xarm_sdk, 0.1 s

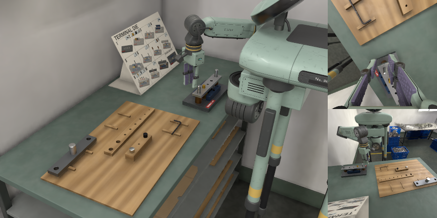R 492 -101 997, 0 -1 -100, 92 -40 1, 28. Base. Camera -77 1091 1707, 43 -72 -54, -86 -51 1
arm.set_servo_cartesian([491.6, -101.3, 996.7, 179.6, 0.3, 66.4])
arm.set_gripper_position(196)
base.move(0.0, 0.0, 0.0)

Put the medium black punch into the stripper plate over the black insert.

arm.set_servo_cartesian([499.7, -45.7, 989.2, 180.0, 0.0, 65.8])
base.move(-0.2, 0.0, 0.0)
